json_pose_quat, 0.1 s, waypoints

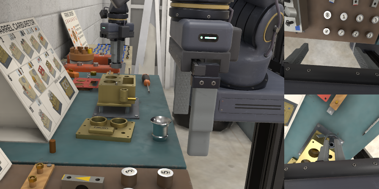R 382 -136 922, 0 0 -100, -75 -67 0, 12. L 260 587 988, 0 0 -100, 0 -100 0, 110. Base. Camera 331 936 1128, -4 -95 -30, -100 3 5
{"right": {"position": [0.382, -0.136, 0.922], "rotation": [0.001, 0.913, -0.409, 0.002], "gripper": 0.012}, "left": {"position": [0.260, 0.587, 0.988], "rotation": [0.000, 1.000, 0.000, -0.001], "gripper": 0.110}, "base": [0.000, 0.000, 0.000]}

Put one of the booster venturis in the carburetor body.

{"right": {"position": [0.386, -0.118, 0.928], "rotation": [-0.001, 0.893, -0.449, 0.002], "gripper": 0.000}, "left": {"position": [0.260, 0.587, 0.989], "rotation": [0.000, 1.000, 0.000, 0.000]}}
